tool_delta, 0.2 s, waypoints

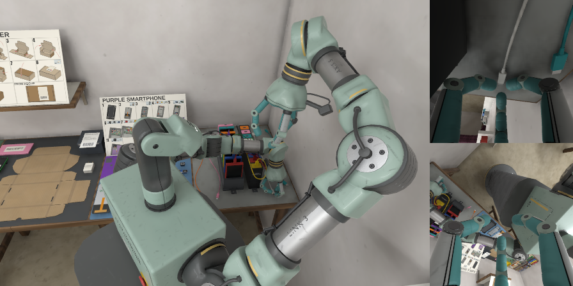R 144 437 532, -22 97 -13, -84 -26 -49, 44, tips 0 -30 147, 26 15 147, -26 15 147. L 285 992 801, 8 97 -23, 65 12 75, 18, tips 0 17 133, 15 -9 132, -15 -9 133. Base. Camera 1002, 1 66 75, 100 -2 0

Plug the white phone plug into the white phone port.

R500500500500500500499i500500500m500500500 L503501510500500500501t500500500i500500500m500499500 B500500500
